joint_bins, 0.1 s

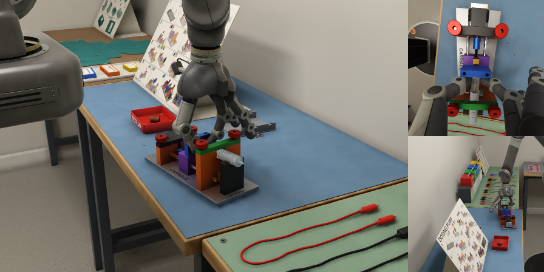R joints -22 36 -13 131 36 20 -41, 443 83 88, -1 6 -100, 99 14 0, 15, tips 0 -21 175, 30 114 166, 0 18 178, -30 107 170. Torso joints 859. Camera -17 -755 494, 45 81 -38, 87 -49 -2

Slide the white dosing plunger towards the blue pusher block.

128 128 128 128 128 128 128 19 128 127 128 128 128 128 128 128 128 128 128 128 128
